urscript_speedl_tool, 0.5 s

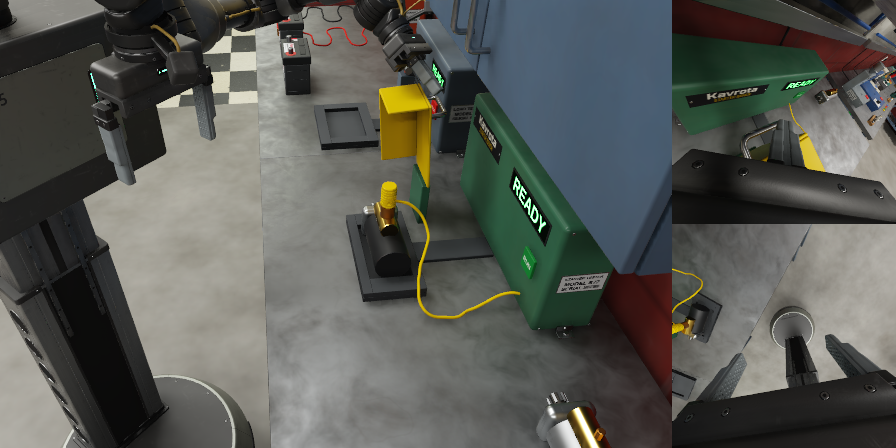R -196 364 565, 0 100 0, -61 0 -79, 110. L 202 524 1045, 57 56 -60, -53 -32 -79, 0. Camera 854, 0 65 76, 100 0 0

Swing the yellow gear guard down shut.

speedl(in_tool([0.000, 0.000, 0.000, 0.00, 0.00, 0.00]), a=5) # right
rq_move(0) # right
speedl(in_tool([-0.027, -0.019, 0.020, 0.00, 0.01, -0.02]), a=5) # left
rq_move(255) # left
